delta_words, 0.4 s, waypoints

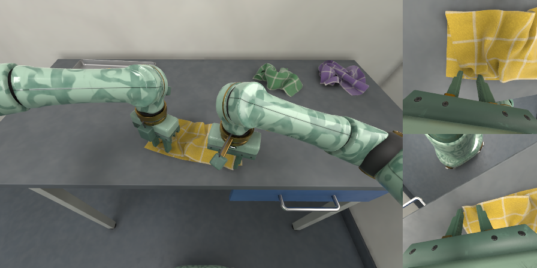R 73 433 242, 0 100 0, -96 0 28, 30. L -114 434 298, 0 100 0, 88 0 -47, 32. Base. Head 0 52. Camera 1320, 0 79 61, 100 0 0

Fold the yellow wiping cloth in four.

R down 11 near 1 tipaway 0 L right 1 down 10 tipaway 0 B500500500 E500500
